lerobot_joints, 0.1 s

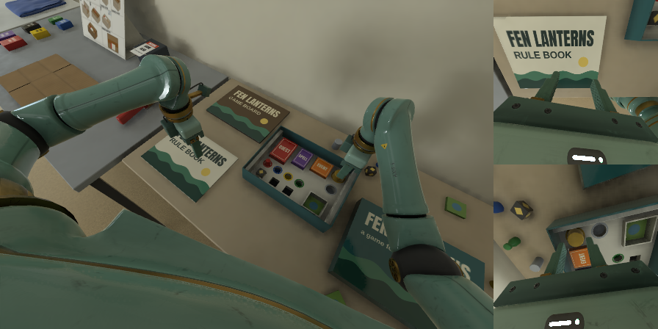R joints 42 4 -25 85 134 154 -112, 509 -138 69, 0 0 -100, -96 28 0, 39. L joints 44 59 -44 124 113 -126 66, 383 293 130, 0 0 -100, -50 -87 0, 60. Torso joints 342. Base. Camera 129 26 564, 49 20 -85, 37 -93 0
{"right_j1.pos": 41.5, "right_j2.pos": 4.2, "right_j3.pos": -24.8, "right_j4.pos": 85.1, "right_j5.pos": 133.6, "right_j6.pos": 154.0, "right_j7.pos": -112.2, "right_grip.pos": 35, "left_j1.pos": 43.7, "left_j2.pos": 59.3, "left_j3.pos": -43.8, "left_j4.pos": 123.5, "left_j5.pos": 112.8, "left_j6.pos": -125.9, "left_j7.pos": 66.1, "left_grip.pos": 54, "t1.pos": 342.4, "forward.pos": 0.0, "left.pos": 0.0, "turn_left.pos": 0.0}

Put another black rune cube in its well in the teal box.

{"right_j1.pos": 47.7, "right_j2.pos": 9.9, "right_j3.pos": -28.7, "right_j4.pos": 85.7, "right_j5.pos": 137.4, "right_j6.pos": 160.9, "right_j7.pos": -119.2, "right_grip.pos": 42, "left_j1.pos": 43.8, "left_j2.pos": 59.3, "left_j3.pos": -43.9, "left_j4.pos": 123.5, "left_j5.pos": 112.9, "left_j6.pos": -126.0, "left_j7.pos": 66.2, "left_grip.pos": 54, "t1.pos": 342.4, "forward.pos": 0.0, "left.pos": -0.2, "turn_left.pos": 0.0}
